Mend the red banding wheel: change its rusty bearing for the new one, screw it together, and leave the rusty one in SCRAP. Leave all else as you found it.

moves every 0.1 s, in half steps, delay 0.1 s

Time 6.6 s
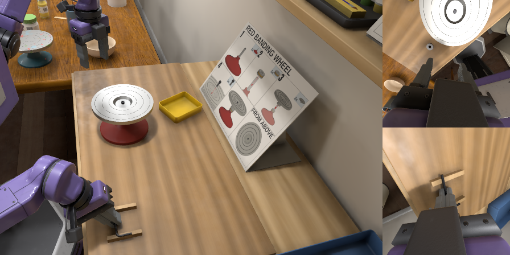C542 R469679359547587514583450525004e379636298 L440633461500600500438500422060e387581526

R500498500
R500488500
R500474503502502501500
R500458513507508503500e512496504
R500448523515516510500
R498446534523526513500
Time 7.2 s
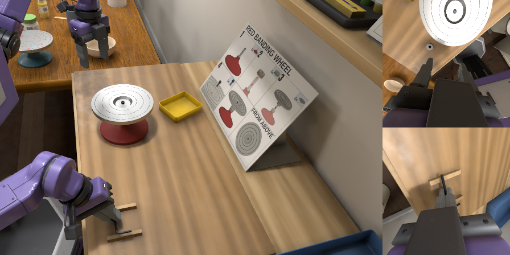C542 R469675360547587515584451523004e379636298 L440633461500600500438500422060e387581526

R497448542529532518500
R498452547530536520500
R497454549534538522500
R497454552534538522500
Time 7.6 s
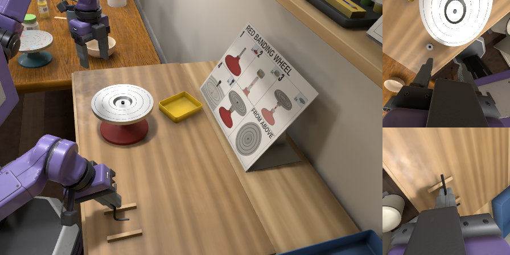C542 R469668366542588520590456502004e383634299 L440633461500600500438500422060e387581526

R497454552534538522500
R497454552534538522500
R497454552534538522500
R497454552534538522500
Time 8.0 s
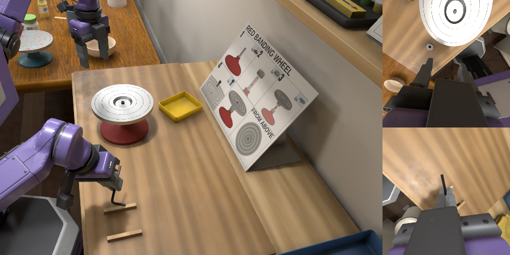C542 R468661374537589528592469477004e388630302 L440633461500600500438500422060e387581526

R497452552534538522500e523486516
R498452553535538521500
R500452551535538521500
R500454551535538521500
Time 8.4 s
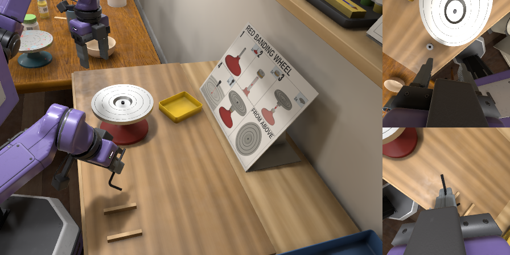C542 R468654381534587536588485455004e391628304 L440633461500600500438500422060e387581526

R500452551534538522500
R500452551534538522500
R500452551534538522500
R500452551532538521500
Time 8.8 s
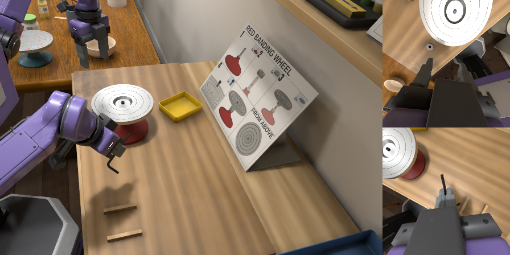C542 R468647389532584545578504437004e394625307 L440633461500600500438500422060e387581526

R500452551535538521500e514486514
R500454551535538521500e514488514
R500460551535540521500e513490513
R500474554534538522500e513492513
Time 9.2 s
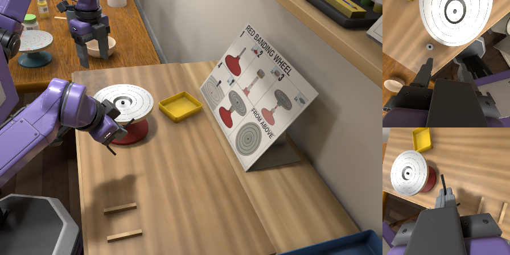C542 R468640397533579552562523425004e396622309 L440633461500600500438500422060e387581526

R500486557534538522500e511498509
R501498560534538522500
R501504560535538521500
R501506560535538521500
